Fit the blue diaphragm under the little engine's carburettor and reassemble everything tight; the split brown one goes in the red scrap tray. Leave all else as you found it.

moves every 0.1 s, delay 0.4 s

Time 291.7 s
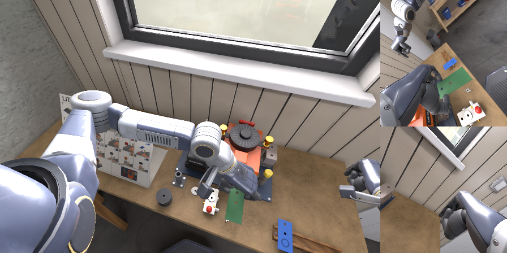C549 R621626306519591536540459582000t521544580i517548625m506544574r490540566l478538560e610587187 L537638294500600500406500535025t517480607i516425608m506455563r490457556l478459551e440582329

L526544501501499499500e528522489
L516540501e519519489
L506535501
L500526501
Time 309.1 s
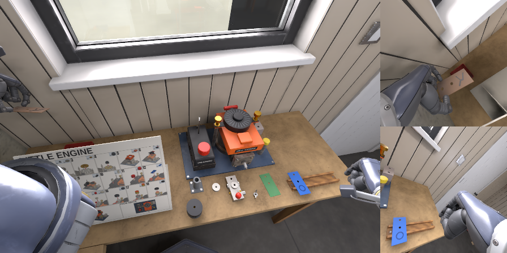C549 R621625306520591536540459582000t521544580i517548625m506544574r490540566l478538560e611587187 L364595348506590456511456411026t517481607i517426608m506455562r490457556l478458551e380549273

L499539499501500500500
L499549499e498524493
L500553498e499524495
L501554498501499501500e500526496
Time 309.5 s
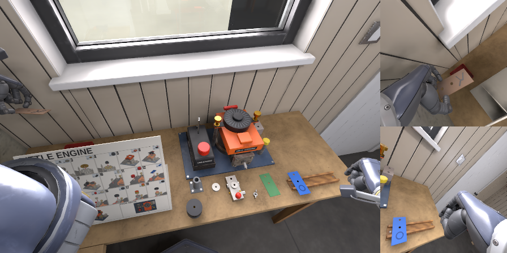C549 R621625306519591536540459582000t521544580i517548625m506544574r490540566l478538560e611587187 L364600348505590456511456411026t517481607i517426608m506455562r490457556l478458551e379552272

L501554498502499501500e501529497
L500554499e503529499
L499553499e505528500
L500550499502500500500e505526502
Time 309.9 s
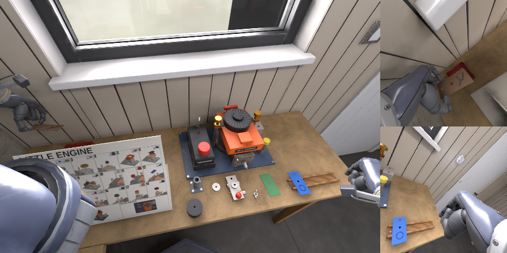C549 R621625306519591536540459582000t521544580i517548625m506544574r490540566l478538560e611587187 L364622348505590457511457410026t517481607i517426608m506455562r490457556l478458551e378563270

L501538498
L500525498
L500512499
hold
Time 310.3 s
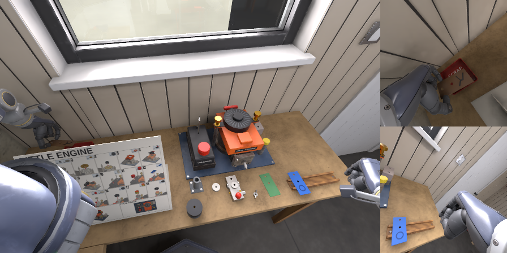C549 R621625306519591536540459582000t521544580i517548625m506544574r490540566l478538560e611587187 L364646348506591459512459410026t517481607i517426608m506455562r490457556l478458551e380576271

hold
Lt499489496
hold
Le497487502
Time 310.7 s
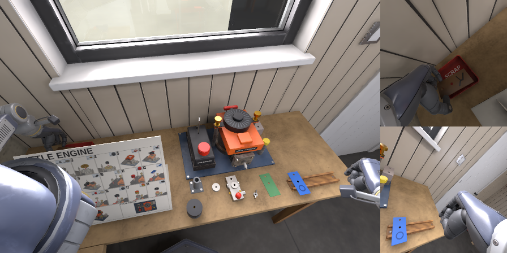C549 R621625306519591536540459582000t521544580i517548625m506544574r490540566l478538560e611587187 L364654348506591460512459409026t517481607i517426608m506455562r490457556l478458551e381580271

Le495476505
Le496474506
L501499499e497474509
Le498474511
Le500476511
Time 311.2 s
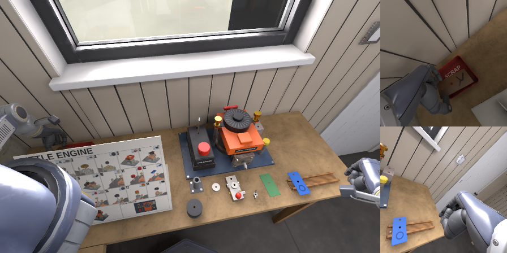C549 R621625306519591536540459582000t521544580i517548625m506544574r490540566l478538560e611587187 L364654348505591460512459409025t516481607i516425608m506455562r490457556l478458551e380575272

Le501478512
Re500499500 Le503478512
hold
Le501494505
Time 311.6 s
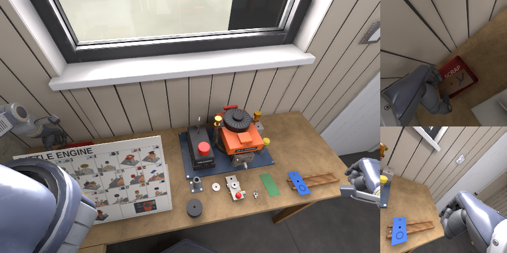C549 R621624306519591536540459582000t521544580i517548625m506544574r490540566l478538560e611586187 L364653348505591460512459409025t516481607i516425608m506455562r490457556l478458551e379563276

hold
hold
hold
L500508499
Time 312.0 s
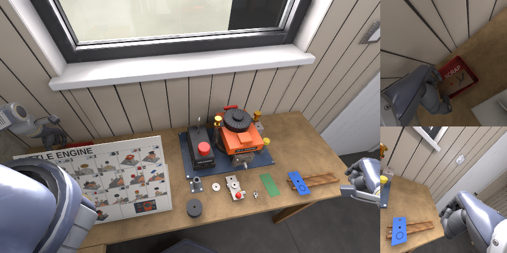C549 R621625306519591536540459582000t521544580i517548625m506544574r490540566l478538560e611587187 L364653348506591460512459409025t516481607i516425608m506455562r490457556l478458551e380557279

L500517499
L500522500
L499523500
L500519499
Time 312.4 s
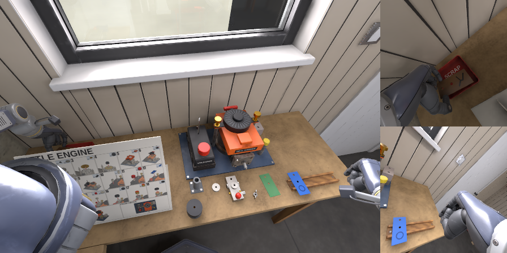C549 R621626306519591536540459582000t521544580i517548625m506544574r490540566l478538560e611587187 L364654348505591460512459409025t516481607i516425608m506455562r490457556l478458551e380559280

L500513499
L500510499
L500509499e502504504
L501505499
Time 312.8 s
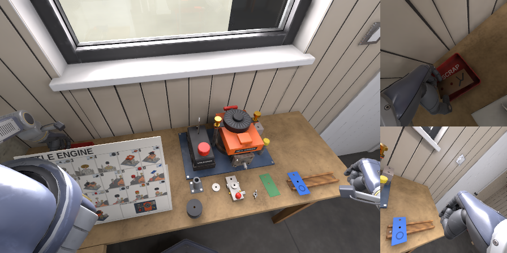C549 R621626306519591536540459582000t521544580i517548625m506544574r490540566l478538560e611587187 L364664348506591460512459409025t516481607i516425608m506455562r490457556l478458551e381566281

L500501499
hold
hold
hold
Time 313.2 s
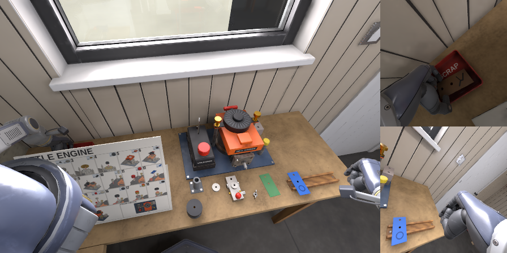C549 R621625306519591536540459582000t521544580i517548625m506544574r490540566l478538560e611587187 L364669348506591460512459409025t516481607i516425608m506455562r490457556l478458551e382568283

Le499508496
Le499516489
Le500520487
Le501520489
Le502520491
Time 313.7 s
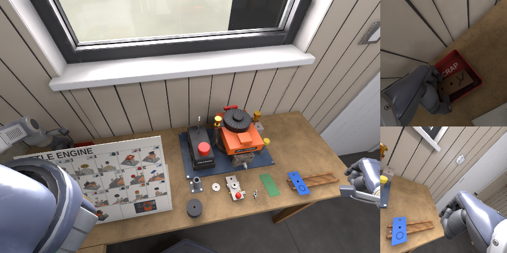C549 R621625306519591536540459582000t521544580i517548625m506544574r490540566l478538560e611587187 L364669348505591460512459409025t516481607i516425608m506455562r490457556l478458551e382570282

Le504522491
Le505523492
Le506522494
Le508523495
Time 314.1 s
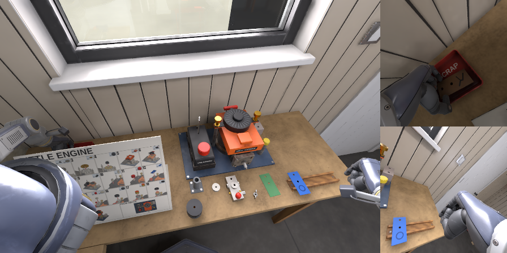C549 R621625306519591536540459582000t521544580i517548625m506544574r490540566l478538560e611587187 L364668348506591460512460409025t516481607i516425608m506455562r490457556l478458551e382578277

Le509523496
Le510524498
Le512524500
Lt500490497i502511496e514524501
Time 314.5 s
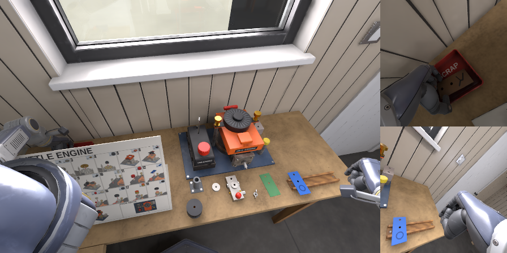C549 R621625306519591536540459582000t521544580i517548625m506544574r490540566l478538560e611587187 L364668348505592460512460409025t516481607i516425608m506455562r490457556l478458551e384588274

Lt500496499i501505499e511519502
Lt500501500i500499500
L506510501498501499500t499502500i499498500e505508501
L507510501t499503501i499496500
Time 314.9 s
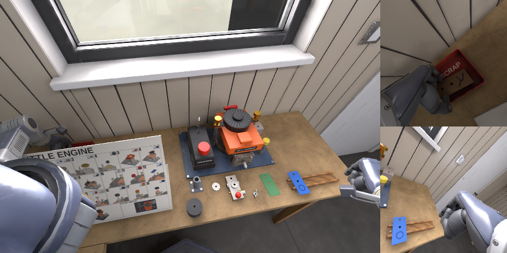C549 R621625306519591537540459582000t521544580i517548625m506544574r490540566l478538560e611587188 L362667349505592461513461409025t516481607i516425608m506455562r490457556l478458551e389597275

Lt500504502i499495502m500501503r500501502l500501501
Lt500503501i499497501m500501506r500502504l501503503
Lr500501503l500501504
Lm500500506r500501506l501501506
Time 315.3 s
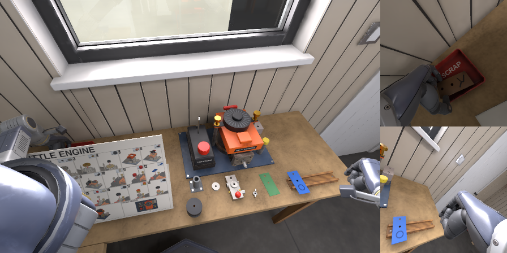C549 R621625307519591537540459582000t521544580i517548625m506544574r490540566l478538560e611587189 L361666349504592461513461409027t515482607i516424608m506455562r490457556l478458551e390599276

L508504502m500500506l501501505
L507495504m500500505r500501505
L506484504m500500503r500500502l500500502
L504474503r500500502
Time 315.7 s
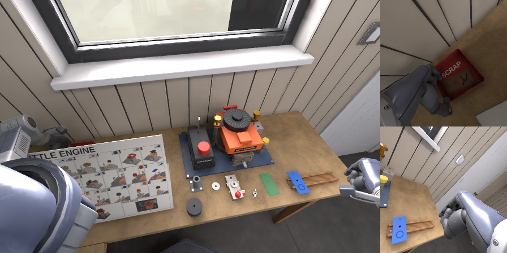C549 R621625307519591537540459582000t521544580i517548625m506544574r490540566l478538560e611587189 L362666349504592461513461409032t515485608i515421609m506457567r490459559l478460553e390599276

R499499501 L500461501l500500501
L499450498e489480496
L500446496e488477497
L501445497e488474499
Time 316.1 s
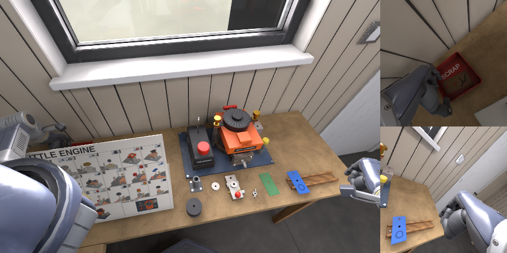C549 R621625306519591536540459582000t521544580i517548625m506544574r490540566l478538560e611587188 L363662349505592460512460409032t515485608i515421609m506457573r490460565l479461559e389598274

L501446499e489472501
L500448499e491472502
L500448499e493473504
L501447498e494474506
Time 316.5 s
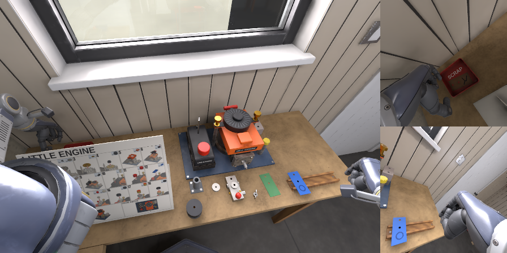C549 R621624306519591536540459582000t521544580i517548625m506544574r490540566l478538560e611587187 L364639348505592460512460409032t515485608i515421609m506457574r490460566l478461560e384588272

L501448498e495473506
L501450498e496472508
L501460498
L501472499
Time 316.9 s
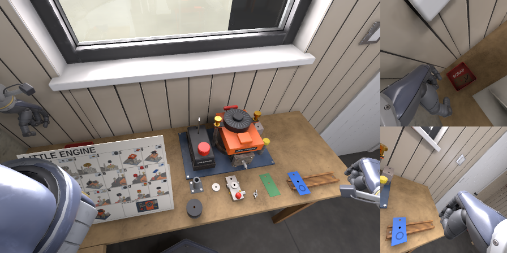C549 R621625306519591536540459582000t521544580i517548625m506544574r490540566l478538560e611587187 L364616348505591460512460409032t515485608i515421609m506457574r490460566l478461560e381576273

L500484499
hold
hold
hold
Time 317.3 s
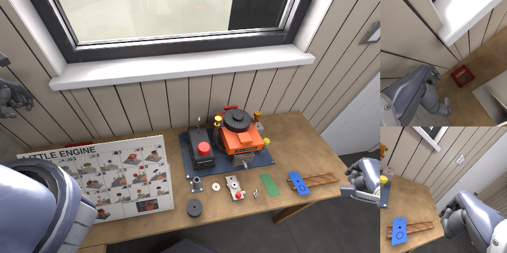C549 R621625306519591536540459582000t521544580i517548625m506544574r490540566l478538560e611587187 L364597348505591460512460409032t515485608i515421609m506457574r490460566l478461560e379567275

hold
hold
hold
L500500498
hold
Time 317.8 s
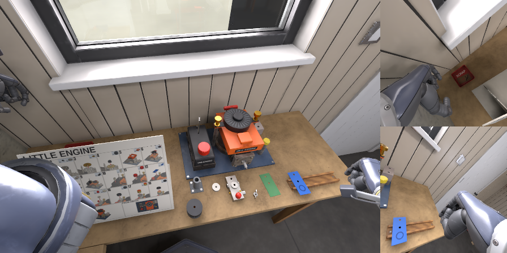C549 R621625306519591536540459582000t521544580i517548625m506544574r490540566l478538560e611587187 L364594348505591460512459409032t515485608i515421609m506457574r490460566l478461560e379566276

L500500499
hold
B500499502
B502492509
B506480522
B510468536
B514458548
B516449557
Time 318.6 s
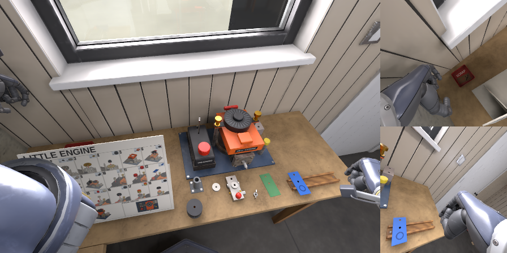C549 R622625306520591536539459582000t521544580i517548625m506544574r490540566l478538560e612587187 L364595348505591460512459409032t515485608i515421609m506457574r490460566l478461560e380566276

B518443564
B520441568
B521441569
B520443567
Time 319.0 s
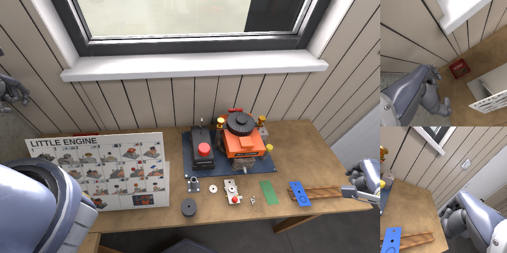C549 R622625306520591536540459582000t521544580i517548625m506544574r490540566l478538560e612587187 L365594348505591460512459409032t515485608i515421609m506457574r490460566l478461560e380566276

B518448561
B515455552
B511464542
B507474530
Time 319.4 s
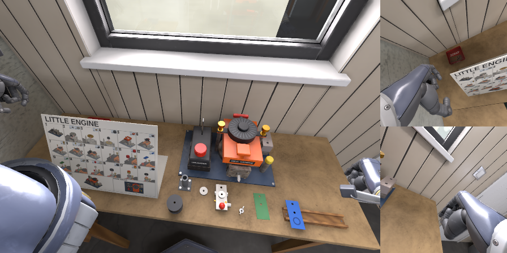C549 R621625306519591536540459582000t521544580i517548625m506544574r490540566l478538560e607587185 L364594348505591460512459409032t515485608i515421609m506457574r490460566l478461560e377566280

B504486516
hold
hold
hold
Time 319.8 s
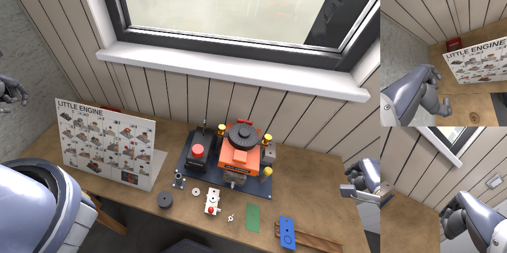C549 R620625306519591536540459582000t521544580i517548625m506544574r490540566l478538560e610587187 L364594348505591460512460409032t515485608i515421609m506457574r490460566l478461560e378566276

hold
hold
hold
hold
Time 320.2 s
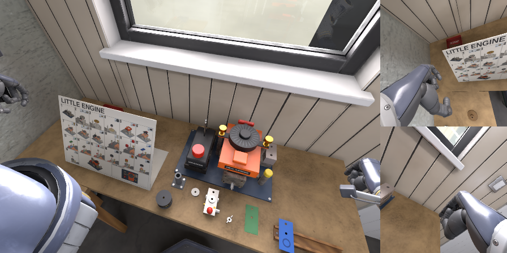C549 R621625306520591536539459582000t521544580i517548625m506544574r490540566l478538560e612587187 L364595348505591460512459409032t515485608i515421609m506457574r490460566l478461560e380566275

hold
hold
L511502496501503499500t500501501i500499501
L524504493501506499500
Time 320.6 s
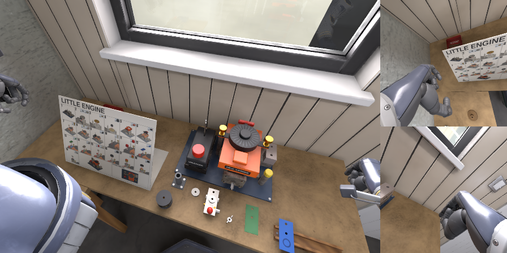C549 R621625306519591536540459582000t521544580i517548625m506544574r490540566l478538560e611587187 L364594348505591460512459409032t515485608i515421609m506457574r490460566l478461560e379566276

L537507490501509499500
L546509488502511498500e501520487
L550511486502513497500e502521486
L552511485502513497500e503520490
